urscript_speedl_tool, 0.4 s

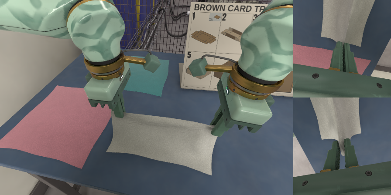R 159 274 186, -6 100 2, 21 0 98, 11. L -67 275 234, 6 100 0, -21 2 -98, 2. Base. Head 12 44. Camera 374, 0 70 72, 100 0 0

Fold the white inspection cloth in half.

speedl(in_tool([0.011, -0.129, -0.114, 0.00, 0.00, 0.00]), a=5) # right
rq_move(236) # right
speedl(in_tool([0.008, 0.129, -0.115, 0.00, 0.00, 0.00]), a=5) # left
rq_move(248) # left
set_base([0.000, 0.000, 0.000])
set_head([0.00, 0.00])
